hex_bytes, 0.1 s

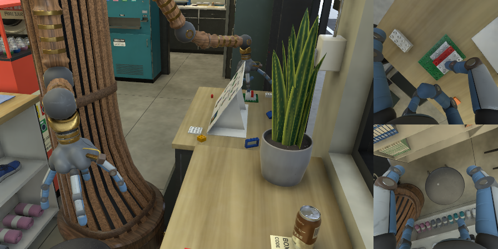R -294 589 712, 10 99 -6, -96 8 -25, 195, tips 0 -110 179, 109 0 179, 0 109 179, -109 0 179. L 391 664 1851, 16 99 -5, -15 -3 -99, 75, tips 0 45 179, 140 0 161, 0 -50 179, 26 0 113. Base. Camera 1487, 0 45 89, 100 0 0

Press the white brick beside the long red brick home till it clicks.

8008058008008008000008008008008008008008008008008008008008167FF7A48008008009C080082B816800800800800800800800800800800800800
